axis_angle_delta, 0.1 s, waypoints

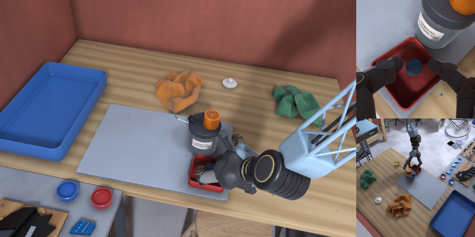R 713 196 62, 45 -55 -71, -70 -71 11, 39, tips 0 -32 176, 30 103 172, 0 30 178, -30 101 173. Camera 745 750 749, 10 -71 -69, -98 -19 6

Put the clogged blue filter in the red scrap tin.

position: -2.1 2.1 6.9; rotation: -0.41 -0.79 -0.44 0.1; gripper: 7.3; thumb: 0.0 -1.8 0.0; index: 0.0 2.0 -1.4; middle: 0.0 1.8 0.0; ring: 0.0 2.2 -1.5
